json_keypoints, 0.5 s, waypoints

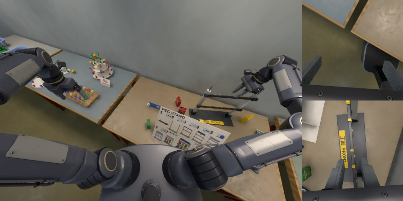R 455 -540 332, 2 26 -96, 99 -10 0, 28. L 371 411 402, 0 0 -100, 0 -100 0, 110. Base. Head 0 54. Camera 45 -1 830, 58 0 -81, 0 -100 0
{"right": {"points": [451.9, -571.0, 447.6, 430.8, -537.3, 331.8, 479.0, -542.1, 331.7]}, "left": {"points": [370.8, 410.6, 521.6, 370.6, 345.5, 401.7, 370.6, 475.5, 401.6]}, "base": [0.0, 0.0, 0.000], "head": [0.002, 0.950]}

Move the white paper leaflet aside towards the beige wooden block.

{"right": {"points": [451.1, -573.7, 457.6, 429.9, -539.9, 341.9, 478.1, -544.8, 341.8]}, "left": {"points": [370.9, 410.3, 521.6, 370.7, 345.3, 401.6, 370.7, 475.3, 401.7]}, "base": [0.0, -0.1, 0.000], "head": [0.003, 0.950]}
